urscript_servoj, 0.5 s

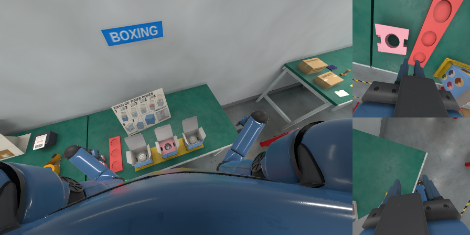R joints 43 3 110 0 -98 7, 384 -503 257, 18 -17 -97, -77 -64 -3, 60. L joints 51 2 92 1 -95 -30, 311 499 147, -1 -2 -100, 35 -93 2, 18. Torso joints 831. Base. Camera 96 -8 991, 50 -6 -87, -12 -99 0
servoj([0.7573, 0.0493, 1.9186, 0.0017, -1.7145, 0.1268]) # right
rq_move(93) # right
servoj([0.8943, 0.0397, 1.6038, 0.0099, -1.6650, -0.5314]) # left
rq_move(206) # left
set_torso([0.831])
set_base([0.000, 0.000, 0.0000])

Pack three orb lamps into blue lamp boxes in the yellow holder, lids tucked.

servoj([0.7584, 0.0500, 1.9168, 0.0018, -1.7134, 0.1258]) # right
servoj([1.0151, 0.2100, 1.2731, 0.0008, -1.4882, -0.6264]) # left
set_base([0.000, 0.000, 0.0001])
